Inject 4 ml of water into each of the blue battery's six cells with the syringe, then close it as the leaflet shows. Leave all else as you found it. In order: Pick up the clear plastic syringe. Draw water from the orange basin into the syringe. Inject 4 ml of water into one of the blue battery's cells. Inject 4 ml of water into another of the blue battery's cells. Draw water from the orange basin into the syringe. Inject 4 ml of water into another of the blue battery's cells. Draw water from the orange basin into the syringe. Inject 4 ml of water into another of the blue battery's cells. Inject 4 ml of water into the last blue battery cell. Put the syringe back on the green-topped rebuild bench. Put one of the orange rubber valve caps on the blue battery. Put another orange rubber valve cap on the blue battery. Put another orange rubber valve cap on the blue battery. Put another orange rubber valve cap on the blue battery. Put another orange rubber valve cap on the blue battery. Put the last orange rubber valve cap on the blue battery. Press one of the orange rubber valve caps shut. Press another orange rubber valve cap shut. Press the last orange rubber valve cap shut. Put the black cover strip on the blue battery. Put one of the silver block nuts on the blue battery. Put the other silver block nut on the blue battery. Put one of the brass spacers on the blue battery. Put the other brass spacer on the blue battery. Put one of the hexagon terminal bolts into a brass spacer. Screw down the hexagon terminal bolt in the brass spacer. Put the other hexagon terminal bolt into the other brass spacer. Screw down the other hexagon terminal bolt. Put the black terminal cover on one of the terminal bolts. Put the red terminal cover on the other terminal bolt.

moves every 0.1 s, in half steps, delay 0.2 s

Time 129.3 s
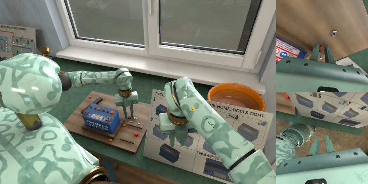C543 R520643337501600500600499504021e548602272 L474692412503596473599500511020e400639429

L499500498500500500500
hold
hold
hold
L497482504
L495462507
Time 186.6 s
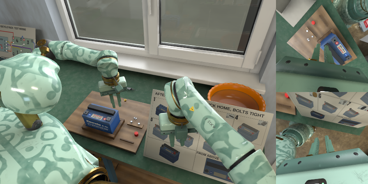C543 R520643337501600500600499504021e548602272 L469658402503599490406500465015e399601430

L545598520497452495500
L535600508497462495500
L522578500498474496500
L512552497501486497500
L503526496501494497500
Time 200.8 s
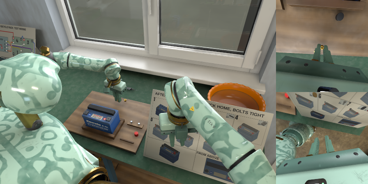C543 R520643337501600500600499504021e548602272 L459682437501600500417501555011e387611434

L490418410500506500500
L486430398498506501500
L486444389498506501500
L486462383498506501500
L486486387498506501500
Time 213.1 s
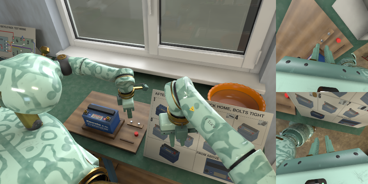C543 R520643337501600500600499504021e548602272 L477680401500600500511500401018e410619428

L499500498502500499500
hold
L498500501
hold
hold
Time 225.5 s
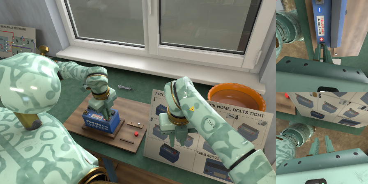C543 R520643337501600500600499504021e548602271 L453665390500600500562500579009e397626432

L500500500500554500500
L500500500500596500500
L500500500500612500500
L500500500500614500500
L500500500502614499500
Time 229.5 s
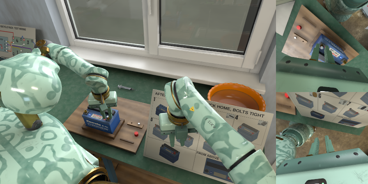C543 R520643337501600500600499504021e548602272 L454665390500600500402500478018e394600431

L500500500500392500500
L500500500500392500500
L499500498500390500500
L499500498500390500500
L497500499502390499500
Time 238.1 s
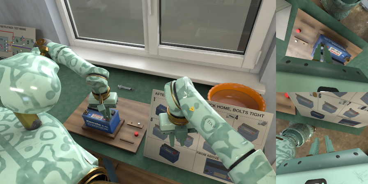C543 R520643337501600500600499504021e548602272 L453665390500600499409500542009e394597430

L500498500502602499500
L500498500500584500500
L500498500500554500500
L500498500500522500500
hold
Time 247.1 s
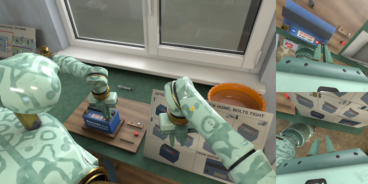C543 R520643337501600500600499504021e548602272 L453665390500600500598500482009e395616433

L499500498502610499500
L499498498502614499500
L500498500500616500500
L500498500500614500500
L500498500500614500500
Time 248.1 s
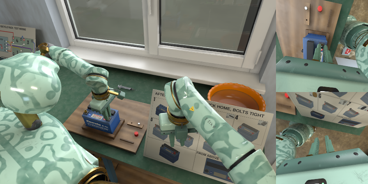C543 R520643337501600500600499504021e548602272 L453665390500600500436500423009e394602431

L500498500500614500500
L500498500500610500500
L500498500500588500500
L500498500500566500500
L500498500500556500500
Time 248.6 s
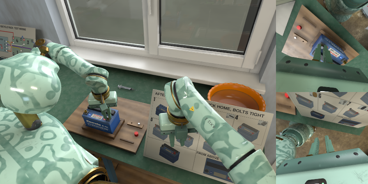C543 R520643337501600500600499504021e548602272 L453665390500600500401500513009e394597430

L500498500500550500500
L500498500500538500500
L500500500500484500500
hold
hold
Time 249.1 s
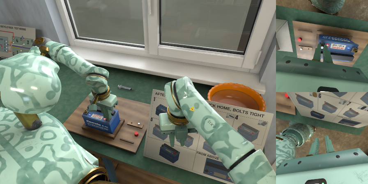C543 R520643337501600500600499504021e548602272 L453665390500600500409500541009e394596430

hold
hold
L499500498500516500500
L499500498500532500500
L499500498500538500500
L499500498500536500500
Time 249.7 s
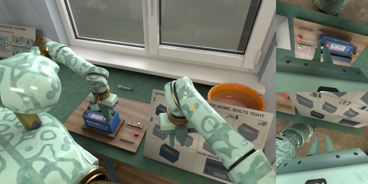C543 R520643337501600500600499504021e548602272 L453665390500600499413500550009e394596430

L500500500500524500500
hold
hold
L500500500500500500510
L500500500500500500509
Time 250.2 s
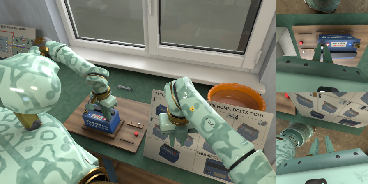C543 R520643337501600500600499504021e548602272 L453665390499600499421500561009e394595429

hold
L499498498
L499496498
L499492498501498497500
L499486498501492497500
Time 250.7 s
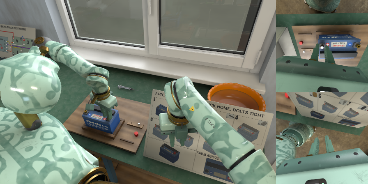C543 R520643337501600500600499504021e548602272 L454665390499600499421500561018e394595429

L500480500500474500500
L501478502498452501500
L503484501500432500500
L507490501500420500500
L510494502500416500500
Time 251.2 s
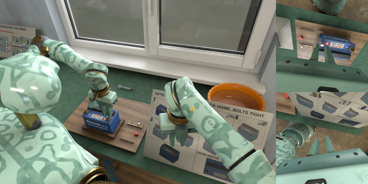C543 R520643337501600500600499504021e548602272 L454661390500600499405500531018e394594429

L510496502500414500500
L512498501500414500500
L514500502500414500500
L518504505499416498500
L520506504499416498500
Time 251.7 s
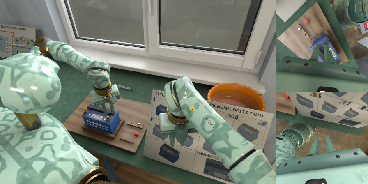C543 R520643337501600500600499504021e548602272 L458660391500600500417500445018e396597429

L520508506500414500500
L521510503500414500500
L524510504502414499500
L522512505500414500500
L523514507500414500500
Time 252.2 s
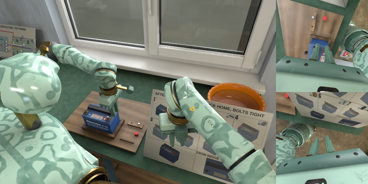C543 R520643337501600500600499504021e548602272 L463662392500600500475500403018e401602429

L525516506500414500500
L527516505501414497500
L527516505501416497500
L525516506500416500500
L525518506500414500500
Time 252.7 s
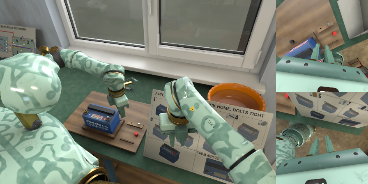C543 R520643337501600500600499504021e548602272 L471667394501600500554500416018e406608428

L525518506500414500500
L524518504499414498500
L524518504499414498500
L522518505500414500500
L522518505500414500500
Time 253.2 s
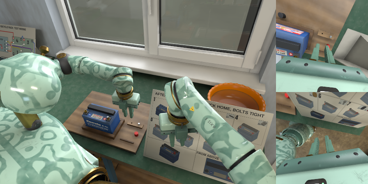C543 R520643337501600500600499504021e548602272 L478672395500600500598500483018e412616426

L522520505500416500500
L525524506502426499500
L528530507502438499500
L524526504499460498500
L515520504499482498500
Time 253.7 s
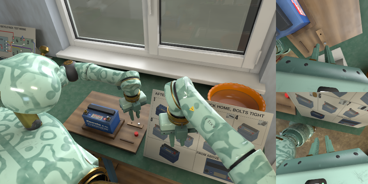C543 R520643337501600500600499504021e548602272 L485679397500600500585500553018e417624423

L507510501
hold
L500500500
hold
hold
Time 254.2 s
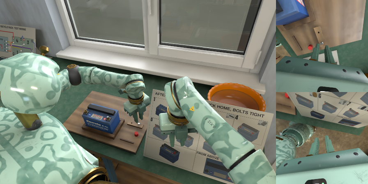C543 R520643337501600500600499504021e548602272 L487682398500600500580500560018e418627422

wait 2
L497514499
L496530500
L497532499
L497526499
L499516498
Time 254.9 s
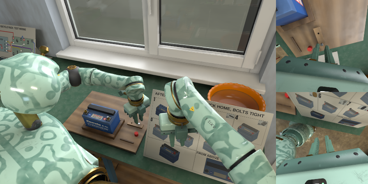C543 R520643337501600500600499504021e548602272 L486686398500600500580500559018e418630422

hold
hold
hold
L500498500501500502482
hold
L499498498500500500500
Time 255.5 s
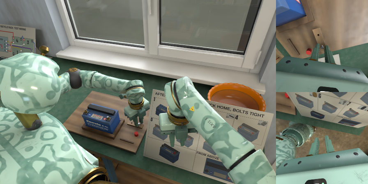C543 R520643337501600500600499504021e548602272 L486689398500600500580500559018e418631422

L497498499
L498496501
L500490500
L498474501500504500500
L493454499500508500500
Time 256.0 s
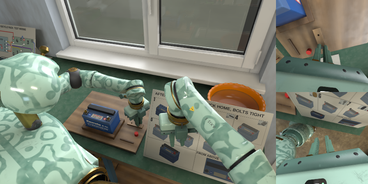C543 R520643337501600500600499504021e548602272 L486688398500600500580500559009e418630422

L482432500500514500500
L467412500501520502500
L453400503499524503500e466442521
L439400503498526501500
L427406504498524501500
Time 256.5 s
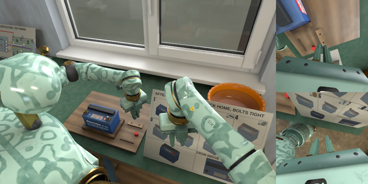C543 R520643337500600500600500504021e548602272 L481671398500600501587499549009e413618426

L418410504499524503500
L411418503499524503500
L404428504501524502500
L396440506501526502500
L390456506499530503500
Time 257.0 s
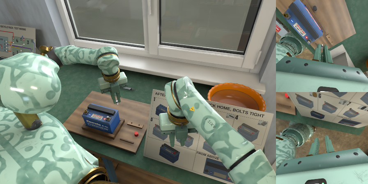C543 R520643337500600500600500504021e548602271 L460647400501600500596499527009e394604432

L390484506499532503500
L397520507499532503500
L416554505499530503500
L442580504499528503500
L465580501501522502500
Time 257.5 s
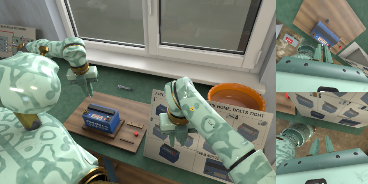C543 R520643337500600500600500504021e548602271 L432643402500600500600500499009e367605433

L482560500500514500500
L493534499
L497512499500502500500
hold
L500500500
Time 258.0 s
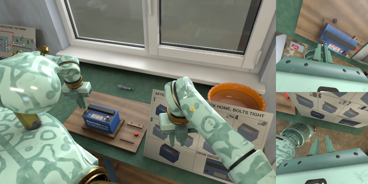C543 R520643337501600500600499504021e548602271 L425659402500600500599500485009e361612433

hold
hold
hold
L499498498
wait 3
L500502500
L501504502
L501506502
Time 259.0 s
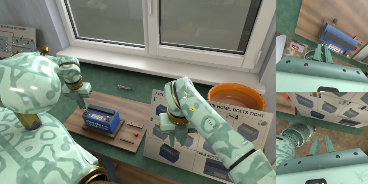C543 R520643337501600500600499504021e548602272 L425660402500600500599500485009e361612433

L501508502
L500508500
L499508498
L497510499
L497510499
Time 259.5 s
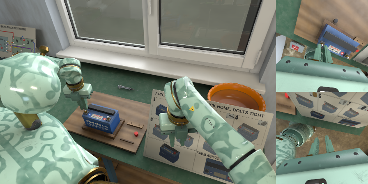C543 R520643337501600500600499504021e548602272 L426662402499600500599501485009e361613433

L499508498
L499506498
hold
hold
hold
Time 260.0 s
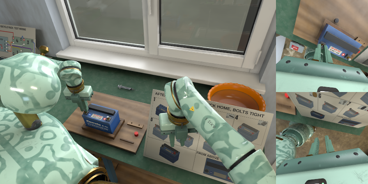C543 R520643337501600500600499504021e548602271 L425664402500600500599500485009e360615433

L500502500500548500500
L500502500500598500500
L500502500500614500500
L500502500500614500500
L500502500500616500500
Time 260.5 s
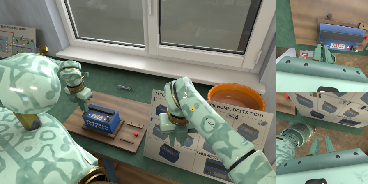C543 R520643337501600500600499504021e548602272 L426664402500600500574500433009e360612433

L500502500500616500500
L500502500500614500500
L498502501500616500500
L498502501500616500500e498480496
L498502501500614500500
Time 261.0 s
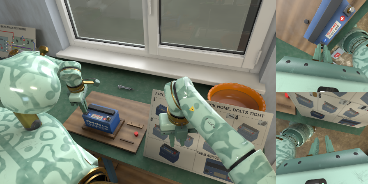C543 R520643337501600500600499504021e548602272 L426664402500600500465500406009e360608433

L498502501500616500500
L498502501500616500500
L498502501500616500500
L498502501500616500500
L499502503500614500500e502478495
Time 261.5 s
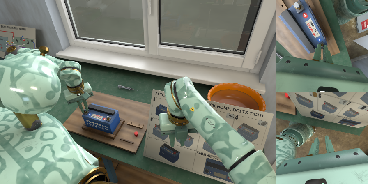C543 R520643337501600500600499504021e548602272 L425664402500600500403500478009e360604432

L499502503500614500500
L501502502502616499500
L501502502502610499500
L501502502500578500500
L501502502501544502500
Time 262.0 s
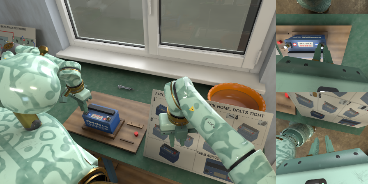C543 R520643337501600500600499504021e548602272 L425664402500600500434500575009e359599431

L501502502502520499500
hold
hold
L500500500500500500500
hold
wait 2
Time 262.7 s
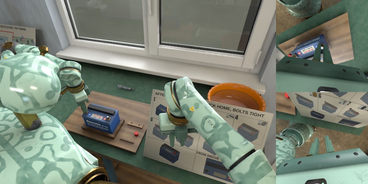C543 R520643337501600500600499504021e548602272 L425664402500600500450500587009e360599431

L500500500500500500510
L500500500500500500509
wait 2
L499498498500496500500
L500500500500460500500
L500500500502414499500
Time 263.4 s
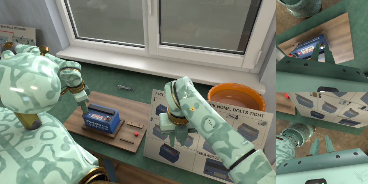C543 R520643337501600500600499504021e548602271 L425664402500600500450500587018e360599431

L500500500502392499500
L500500500500386500500
L500500500500384500500
L499500498500386500500
L499500498499386498500
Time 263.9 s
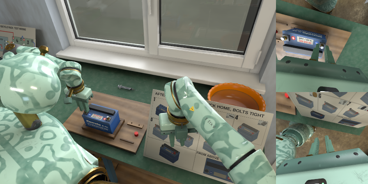C543 R520643337501600500600499504021e548602271 L426664402499600500402499518018e360603432

L500500500499386498500e500512500
L500500500500386500500
L499500498500386500500
L499498498502386499500
L499498498502386499500
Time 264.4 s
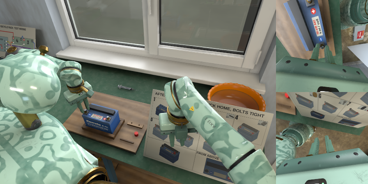C543 R520643337501600500600499504021e548602271 L426665402500600500447499415018e360607432

L499500498500386500500
L498500501500386500500
L500500500500386500500e501512502
L500500500500384500500
L499498498500384500500
